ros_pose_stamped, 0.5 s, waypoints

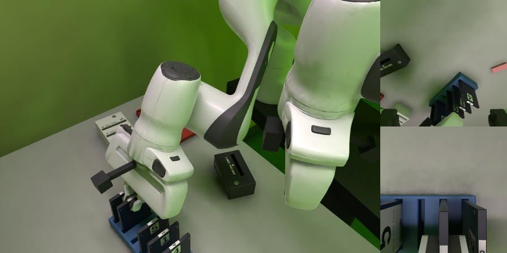R 732 -8 103, 46 10 -88, 21 -98 0, 7. L 531 179 276, 0 -6 -100, 65 76 -5, 80. Camera 839 413 684, -36 -64 -67, -87 49 0
right_pose: {position: {x: 0.7320, y: -0.0080, z: 0.1029}, orientation: {x: -0.965, y: -0.103, z: -0.239, w: 0.025}}
right_gripper: {position: 0.0066}
left_pose: {position: {x: 0.5307, y: 0.1792, z: 0.2758}, orientation: {x: 0.348, y: 0.937, z: -0.029, w: 0.014}}
left_gripper: {position: 0.0800}

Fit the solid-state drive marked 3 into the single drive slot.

right_pose: {position: {x: 0.7259, y: -0.0081, z: 0.2027}, orientation: {x: -0.966, y: -0.104, z: -0.237, w: 0.026}}
right_gripper: {position: 0.0004}
left_pose: {position: {x: 0.5302, y: 0.1793, z: 0.2760}, orientation: {x: 0.348, y: 0.937, z: -0.029, w: 0.014}}
